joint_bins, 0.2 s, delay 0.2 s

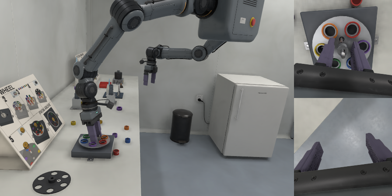R joints 35 -14 -16 54 -73 -91 -105, 516 25 164, 1 2 -100, 32 -95 -2, 94. L joints 9 80 -61 71 -48 10 115, 176 634 60, -17 -12 -98, -59 81 0, 37. Torso joints 593. Base. Camera -610 1079 513, 70 -65 -29, -66 -75 7

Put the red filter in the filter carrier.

127 128 129 129 127 127 128 255 111 149 125 159 154 125 153 103 128 128 128 128
